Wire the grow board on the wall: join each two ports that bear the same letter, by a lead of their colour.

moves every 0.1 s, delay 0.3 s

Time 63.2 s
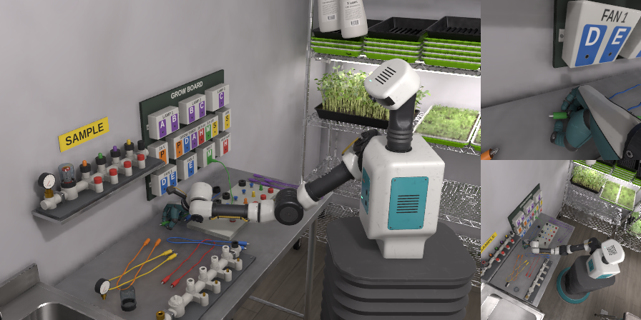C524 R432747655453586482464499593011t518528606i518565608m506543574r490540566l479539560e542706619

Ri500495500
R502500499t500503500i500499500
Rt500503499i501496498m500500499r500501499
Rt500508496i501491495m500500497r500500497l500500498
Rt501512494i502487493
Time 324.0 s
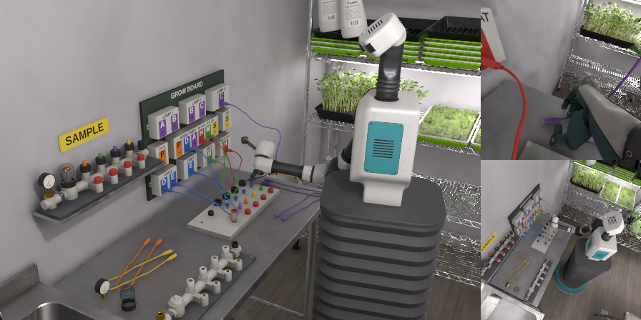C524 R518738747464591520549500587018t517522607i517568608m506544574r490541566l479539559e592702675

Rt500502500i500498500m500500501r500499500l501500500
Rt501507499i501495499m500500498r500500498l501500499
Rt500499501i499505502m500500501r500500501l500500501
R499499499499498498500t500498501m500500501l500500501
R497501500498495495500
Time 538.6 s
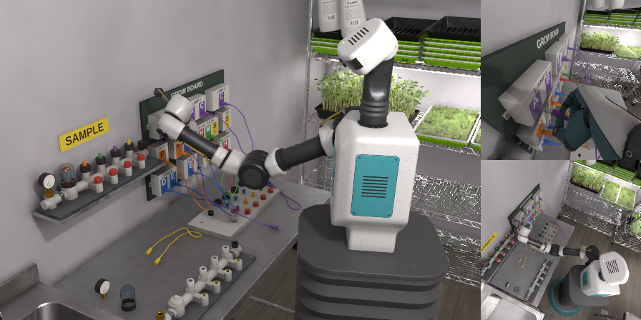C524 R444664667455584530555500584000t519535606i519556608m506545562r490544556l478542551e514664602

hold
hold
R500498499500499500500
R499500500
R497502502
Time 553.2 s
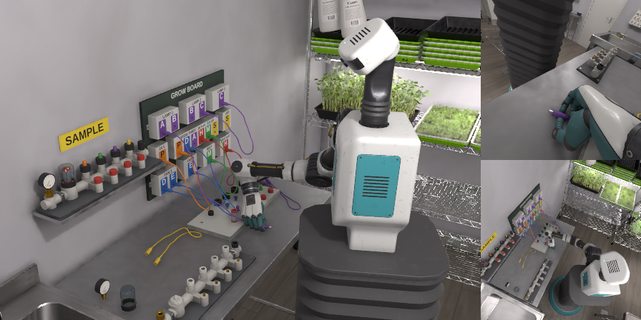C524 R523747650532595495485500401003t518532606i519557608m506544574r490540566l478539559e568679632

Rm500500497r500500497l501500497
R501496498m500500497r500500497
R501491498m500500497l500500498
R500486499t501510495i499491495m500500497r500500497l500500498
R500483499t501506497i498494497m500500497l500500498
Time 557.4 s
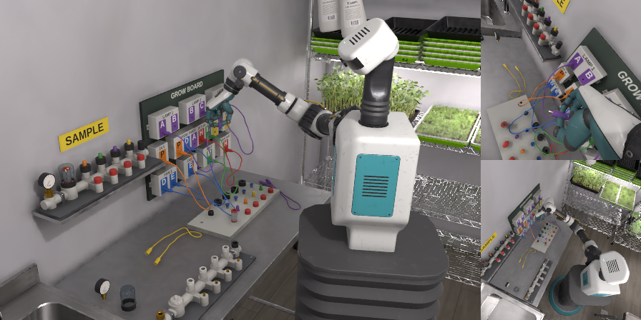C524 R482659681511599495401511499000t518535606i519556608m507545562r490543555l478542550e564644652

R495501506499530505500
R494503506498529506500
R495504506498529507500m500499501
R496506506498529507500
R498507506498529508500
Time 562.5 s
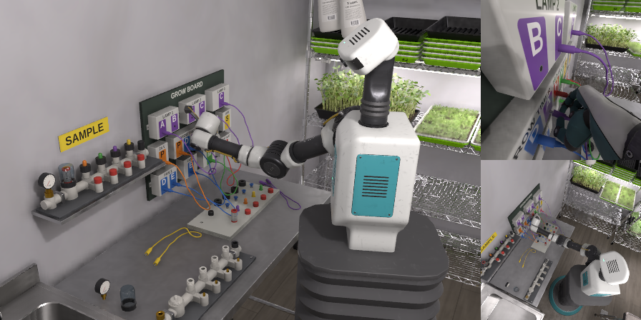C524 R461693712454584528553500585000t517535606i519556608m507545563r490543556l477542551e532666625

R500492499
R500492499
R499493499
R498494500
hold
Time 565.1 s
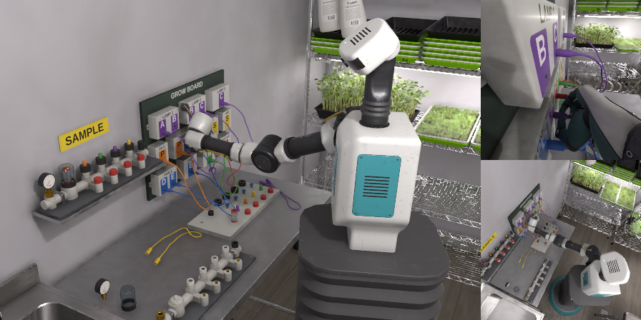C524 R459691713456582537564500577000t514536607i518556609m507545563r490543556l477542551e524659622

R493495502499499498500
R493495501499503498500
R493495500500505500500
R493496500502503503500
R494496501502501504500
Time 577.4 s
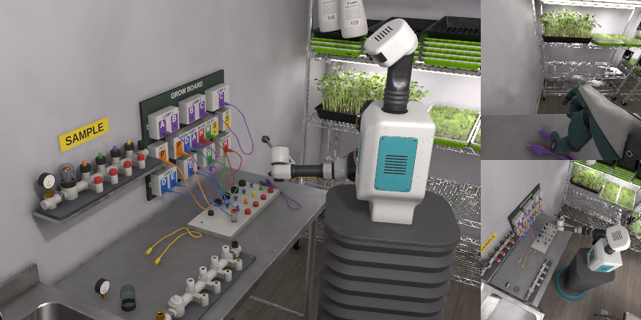C524 R539734745468583547575492565039t515510616i515584617m507543574r490540566l479539560e609692670

R500514500
R505506501
R508503501
R510502503
R509499503t499499500
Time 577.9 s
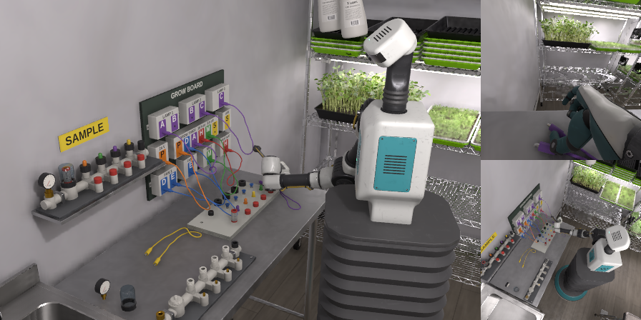C524 R536742748474582551576484563038t516510615i515584617m507543574r490540566l479539560e595696663

R510499503
R510499502
R510499503
R509499503t498500500
R506496501
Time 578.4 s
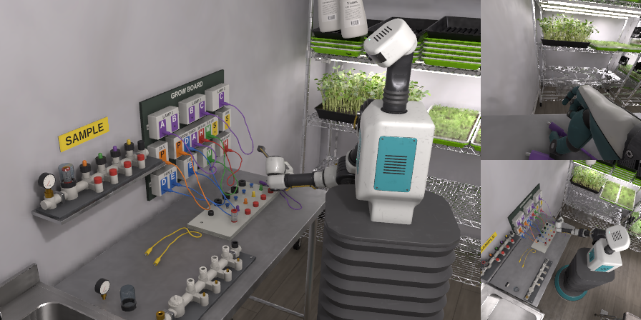C524 R541743750474582551576485563040t516509615i515584617m507543574r490540566l479539560e599696665

R502492499500500500500t499503496i501495492
R496487493497500504500t501512491i501488491
R492485487494500508500t502512492i501489493
R491490482493500508500t502510495i501490498
R492496483494500507500t501504498
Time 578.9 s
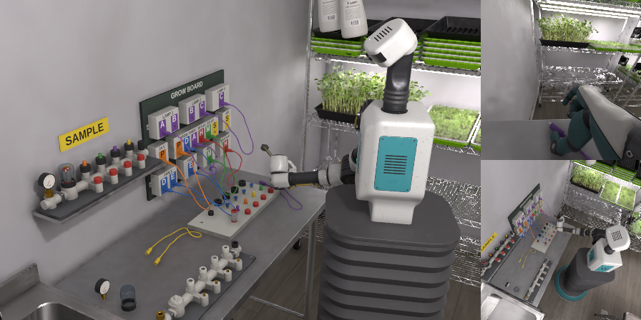C524 R543741751474582551576485563036t515511613i516580612m507543574r490540566l479539560e603695667

R495499489
hold
Ri500499500
R499498499t500501500
Rt500503500
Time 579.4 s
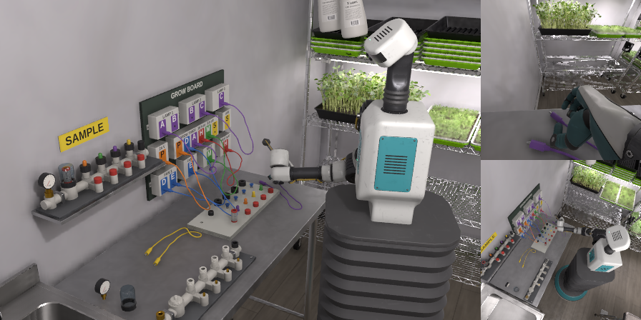C524 R540739744465583543577500564018t517523606i517568608m507543574r490540566l479539560e608693669

Rt500501500i500498499
R500499500t500502500i500500499
R500501502500501500500i500501500
R500505504500502500500
R500513506500502500500
R500519506500502500500
R500517503
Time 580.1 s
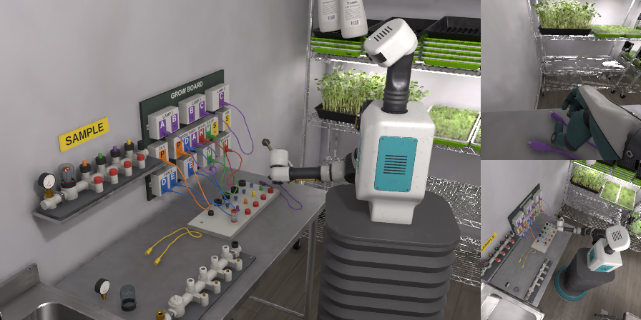C524 R539739745465583543577500563014t517526606i517568607m507543574r490540566l479539560e607694668

R500511500
R500504499
Rr500501500
hold
Rt501504500i501495500
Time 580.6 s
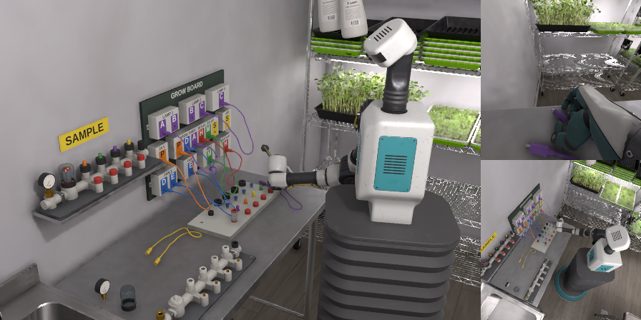C524 R539746747466583544579500562014t517527606i517568608m507543574r490540566l479539560e602695666

hold
Rt500504500i500495500
Ri500495500
Ri500495500
Rt500502500i501495500
Rt500503500i501495500
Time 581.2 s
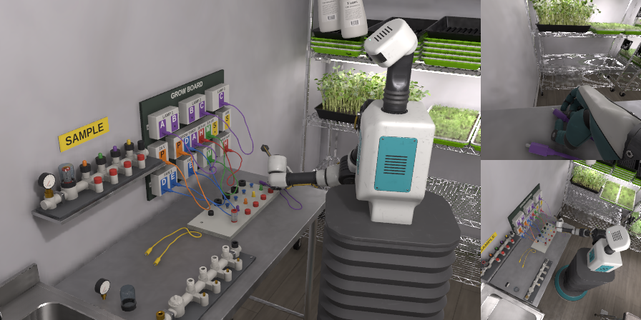C524 R539747747466583544579500562008t518530606i518563608m507543574r490540566l479539560e602695666

Rt500499500i500499500
Rt500503498i500496497m500500499r500500499l500500499
Rt501508496i501492495m500500497r500500497l501500497
Rt501511495i502490494
R500497498t501511495i502489494m500500497r500500497l501501497
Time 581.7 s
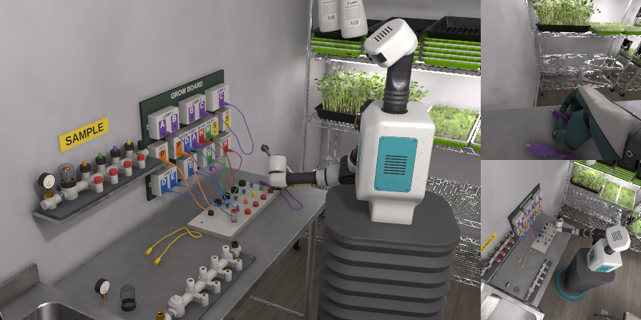C524 R539746747466583544579500562004t517532606i519558608m507543574r490540566l479539560e602695666

R500493498m500500497r500500497
R500488499t502508497i502490495m500500497r500500497l500500498
R500484499t501505499i501494497m500500497r500500497l500500498
R500477499t501503499m500500497l500500498
R500472499i501495497m500500497r500501497l500501498
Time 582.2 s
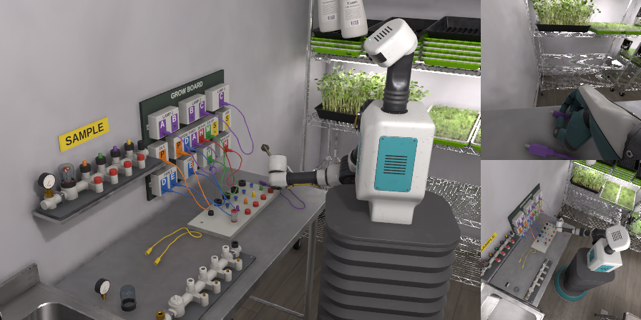C524 R539746747466583544579500562000t517535605i518557608m507543570r490540562l479540556e602695666

R500472499m500500497l500501498
R500474499r500501498l500501498
R500479499m500501498r500501498
R500486499
R500493499
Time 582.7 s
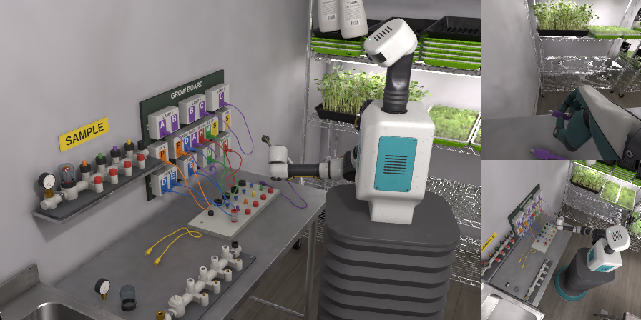C524 R539735747466583544579500562001t517535606i518557608m507543565r490541558l478541553e606692671

Rm500501499r499502499
R500498499
hold
Rt501505498i501493497m500500501
R500495500502501501500t501509496i502490495r500500501
R499490501503502501500t501510495i502489494
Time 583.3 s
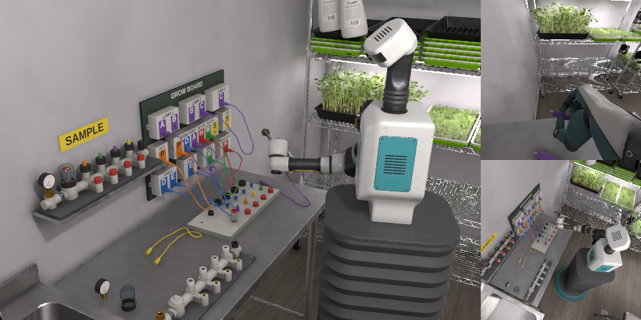C524 R539729747466583544579500561002t517535606i518557608m507545562r490543556l478541551e608689673

R498483502505504502500t502511495i503488493
R497475503508506504500m500500499r500500499
R498466504512509506500
R498458504515510507500
R498452504516511508500
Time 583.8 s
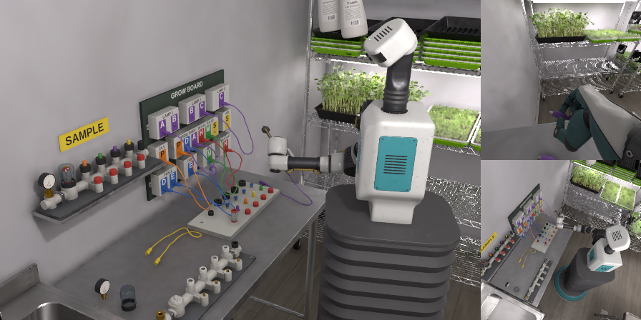C524 R539725748466580550581499558001t517535606i518557608m507545563r490543557l478541551e607689674

R498450504516511508500
R497448504516510508500
R497448503516509507500
R498448503515508506500
R498448503514507506500
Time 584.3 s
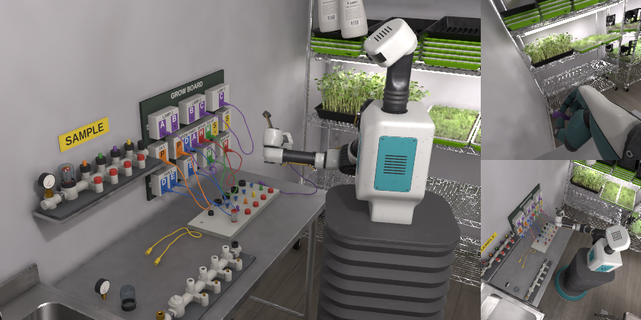C524 R538701752468559574591497542001t517535606i519557608m507545562r490543556l478541551e603688675

R498448504513506505500
R499447503512506504500
R500448503512505503500
R501447502512505504500
R501447501512504504500
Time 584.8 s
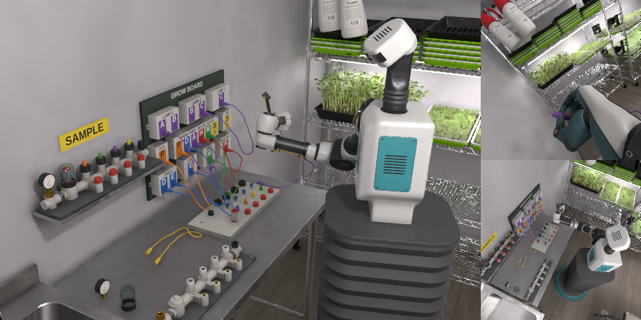C524 R537674755473535590596498529001t517535606i519557608m507545562r490543556l478541551e595684678

R501448500512504504500
R501447499513503503500
R501448498513502503500
R502448497513501503500
R502448497513501503500
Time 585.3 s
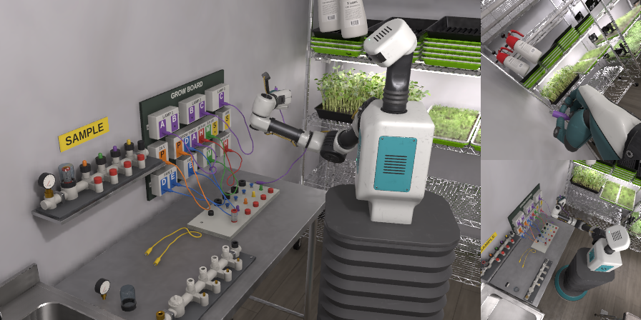C524 R537646756479513597598500521001t517535606i519557608m507545562r490543556l478541551e588678681

R502448494513501502500
R503449491513502502500
R504449486513504502500
R504450482513506501500t503513493i503487492
R502454476512507501500
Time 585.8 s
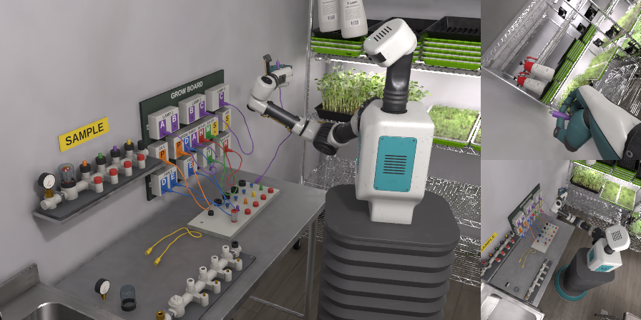C524 R538619755482490598598500518001t517535606i519556608m507545562r490543556l478541551e582671684

R501458470511508500500t503515492i503485491
R500464461509509500500t503517491i504483489
R499472455507509499500t503520489i504481487
R499481450505509499500t504522486i505479484
R500488448503508499500t505524484i506477482
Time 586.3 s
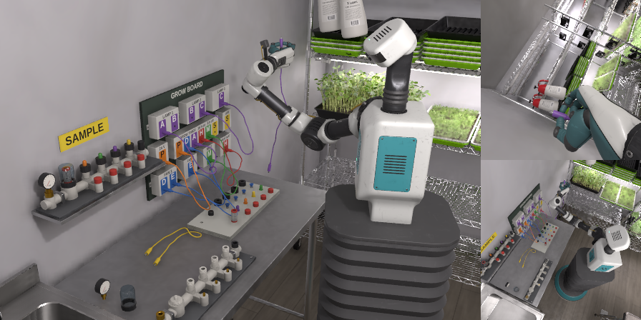C524 R540595743494470595600499506001t517535606i519557608m507545562r490543556l478541551e571666683

R501494447501507500500
R502499447500506501500
R501504447499506501500
R499507446498505502500
R497509447496504502500
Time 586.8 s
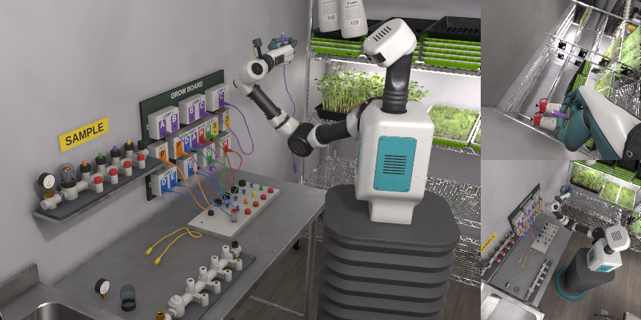C524 R540588717507465594600498492000t517535606i518557608m507545562r490543556l478541551e558668673

R495511447495503502500
R494512447494501502500
R493512448493500502500
R495513449492498501500
R497517451489496501500
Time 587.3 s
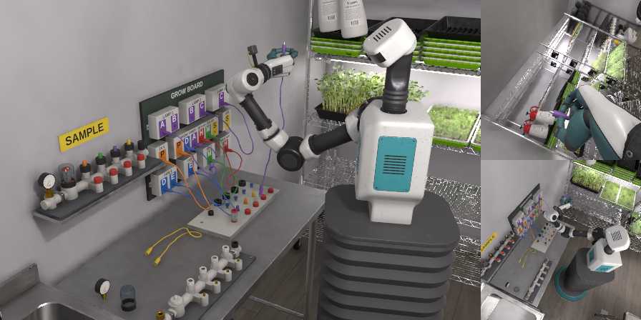C524 R538593690515472595599500484000t517536606i518557609m507545562r490543556l478541551e547674655

R498526462485490501500
R496535475482485501500
R488539494482483500500t504522486i505478483
R480538508483484500500
R472535517485485499500t504523485i505477482
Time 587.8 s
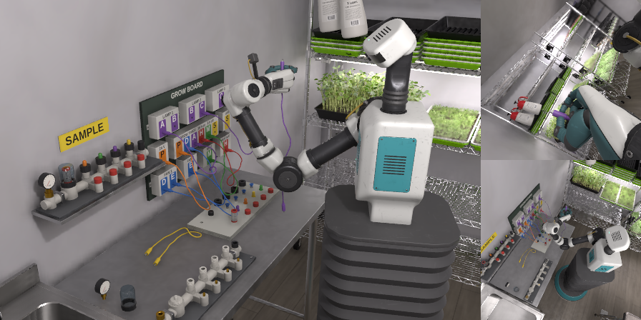C524 R535604667505492600600499495000t517536606i518557609m507545562r490543556l478541551e541679624

R468532519487487498500
R465529520488488497500i505477482
R464527520489488497500
R464524520490488497500
R463523521490489497500
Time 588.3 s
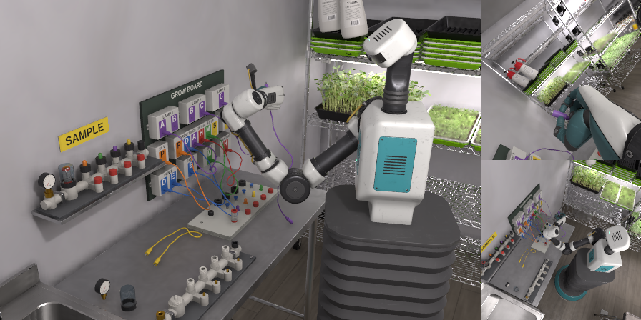C524 R521624674479520596598499522000t517536606i519557609m507545562r490543556l478541551e545684614

R463522522491490497500
R462521523491490496500
R462521523491489495500
R463521524490489494500
R464522524488487492500
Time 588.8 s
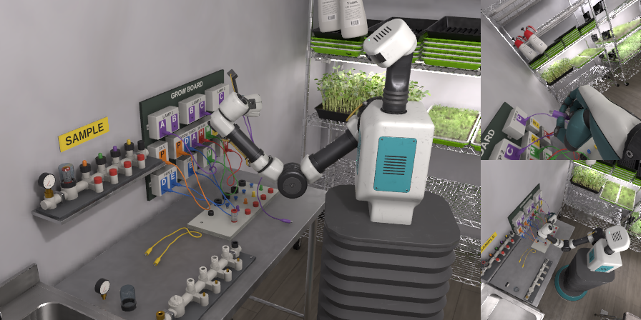C524 R501639685463537585592499540000t517536606i519557609m507545562r490543556l478541551e544683621

R465522524486484489500
R468521523485482487500
R471519521484480485500
R474516517485479486500
R477514514486480487500
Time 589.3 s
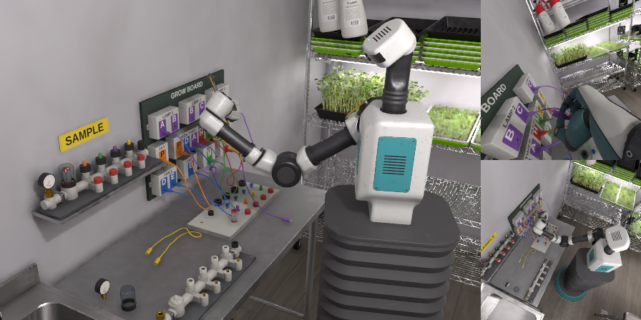C524 R481653697454561565580496561000t517536606i519557609m507545562r490543556l478541551e540677630

R481511511489483490500
R484507509492487493500
R488504506495492496500
R492501504
Rt504522486i505478483
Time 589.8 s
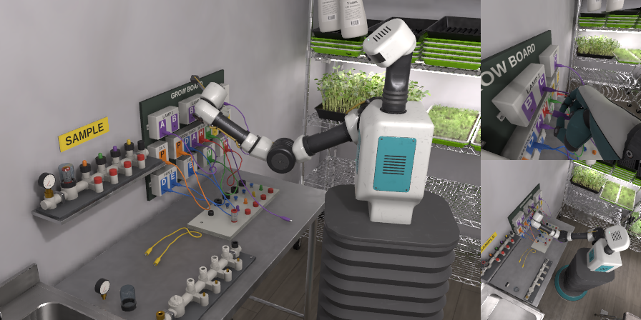C524 R468663705454583532555499583000t517536606i519557609m507545562r490543556l478541551e537669640

R500498500t504518490i504481487m500500499r500501499l500501499
Rt503513493i503485491m500501498r500501498
R501498499t503511495i503488493m500501499r500501499
hold
Rm500499501r500500501
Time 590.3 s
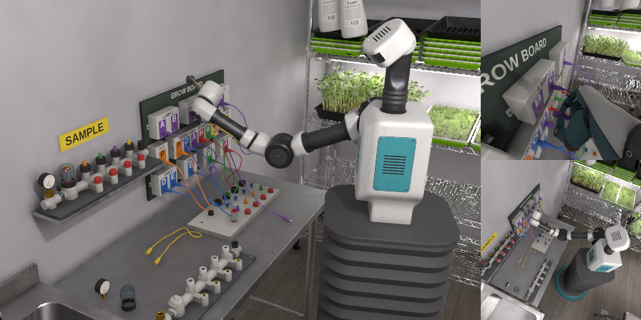C524 R465665706455585527551500586000t517535606i518557609m507545562r490543555l478542551e536665642

hold
R500498499
R499499500501500501500
R497500502501500502500
R496501503501499502500
R494500504501499502500
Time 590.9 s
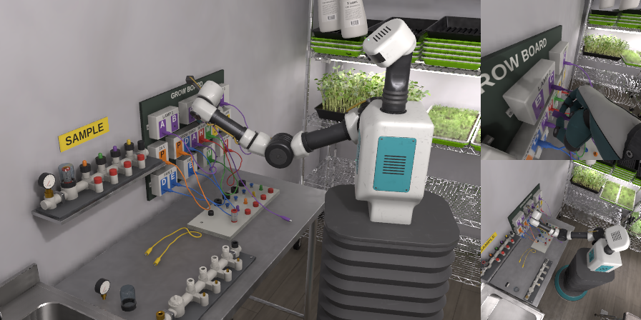C524 R464665707455585527551500586001t517535606i518556609m507545562r490544556l478542550e536665642

R494500504
R494500503501500501500
R494499502
R496497501
R498495500
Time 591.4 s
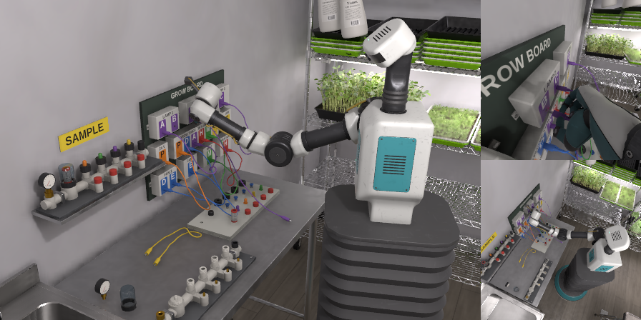C524 R461666709452583528551500586001t517535606i518556609m507545562r490544556l478542550e535664643

R498496499t503514493i503486491m500500501l501499501
R498496499t504516491i504484489
R498495498t504518489i504482487
R498495498t505521488i505480485
R498495498t505523486i505478483
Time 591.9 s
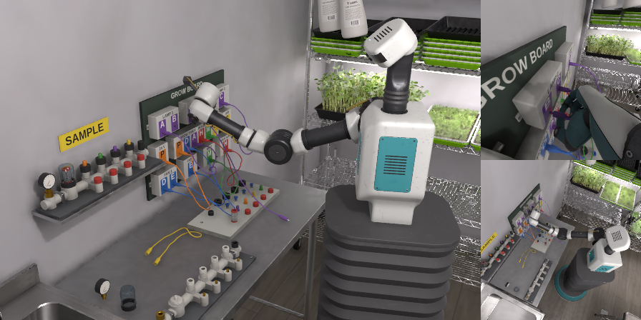C524 R460665710452583529551500586001t516535606i518557609m507545562r490544556l478542551e535662643

R499496498t505524484i506477482
R500495498
R500495499
R499495500
R498496500
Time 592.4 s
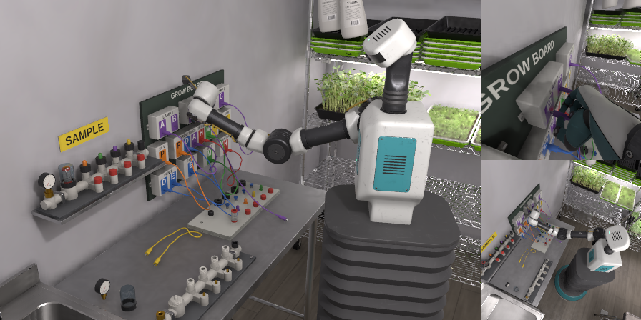C524 R459665710452583528551500586000t517535606i518557609m507545563r490544556l478541551e534662642

R498496500
hold
R499496500
hold
hold
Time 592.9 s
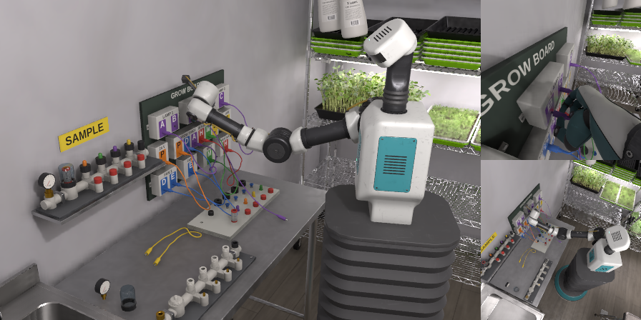C524 R459664710452583528551500586000t517536606i518557609m507545563r490544556l478541551e534661643

hold
hold
R499495499500501501500
R498494499500503501500
R498494499
hold
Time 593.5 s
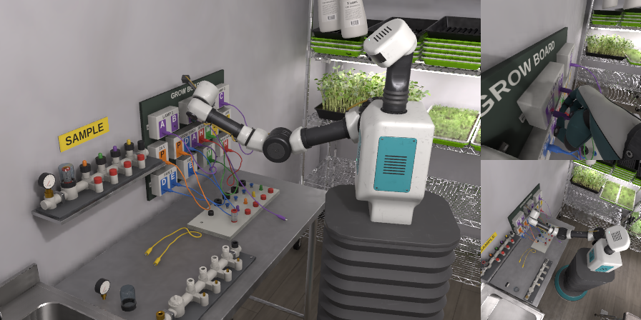C524 R459664710452583528551500586000t517536606i518557609m507545563r490544556l478541551e534661643

R496495501
R494495502
R493495503
R492496503
R493497503501498501500
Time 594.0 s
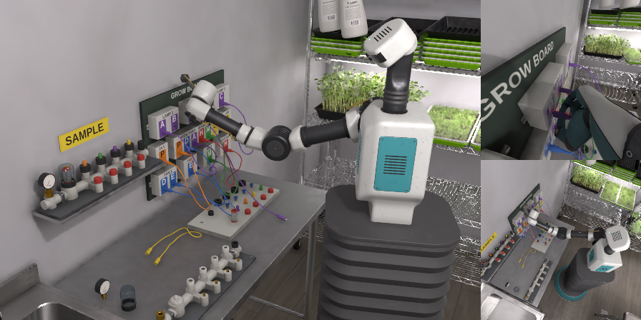C524 R459664710453583529553500585000t515536606i518557609m507545563r490544556l478541551e533659642

R494497502502497502500t505523484
R494496503501498501500
R494496503499499498500
R493496502499502498500
R493496501500504500500
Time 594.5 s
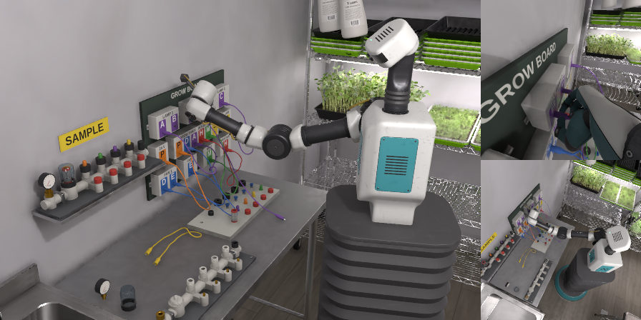C524 R458664711451582529552500586000t515536606i518557609m507545563r490544556l478541551e533658643

R493497501502503502500
R494497501502501504500
R494497502501498502500
R494497502500497499500
R496496501
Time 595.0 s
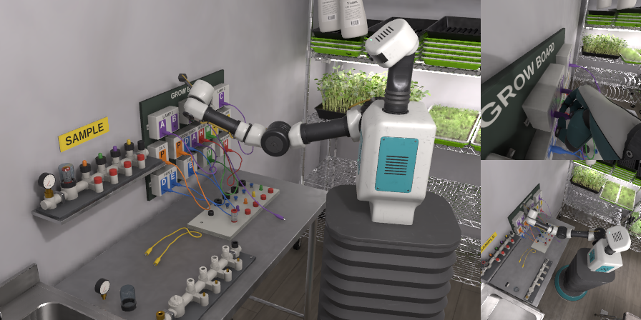C524 R457663711453583531556500583000t514536606i518557609m507545563r490544556l478541551e531655642

R498497500
hold
R498497499500499500500
hold
hold
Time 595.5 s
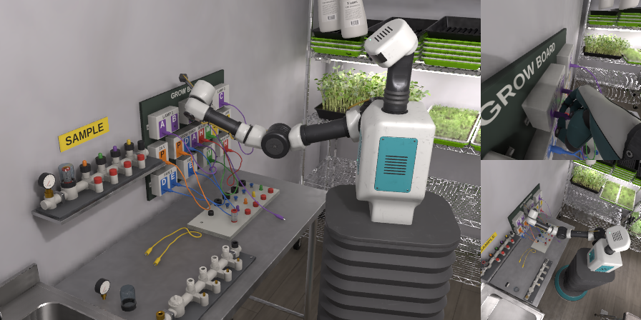C524 R457663711453583530554500584000t515536606i518557609m507545563r490544556l478541551e532657642

R499498500t504518489i504481487
R500498500t501506497i501493496
Rt500499500i500501500
R501498499t500497500i500503500
R503496498t500495501i499505500
R507493496t502492501i499507499m500499505r500498503l500500503
